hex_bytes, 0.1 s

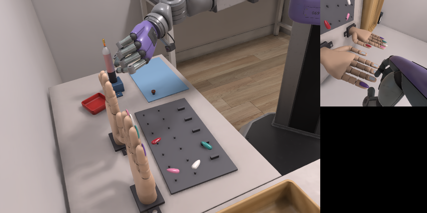R -144 319 573, -91 32 -25, 24 -8 -97, 12, tips 18 26 105, 18 70 105, 6 36 87, -8 32 78, -18 32 70. Base. Camera 1312, -7 61 79, 99 11 0

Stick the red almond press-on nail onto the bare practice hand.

8378257DA8618468E0B897FE7CB8077FA82981A800800800800800800800800800800800800
